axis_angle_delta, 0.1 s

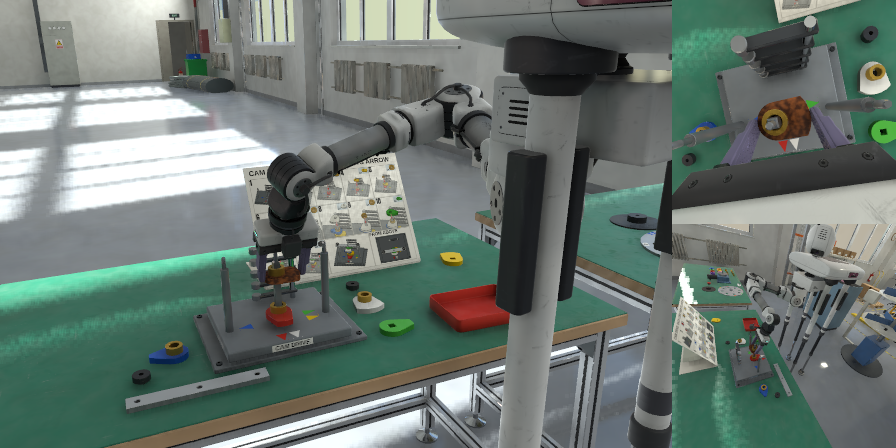R 675 179 958, 39 -7 -92, -17 -98 0, 71. Base. Camera -263 643 1383, 81 -51 -30, -54 -84 -2

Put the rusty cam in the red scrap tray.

position: -0.1 0.1 4.9; gripper: 5.5
base: 0.0 0.0 0.0
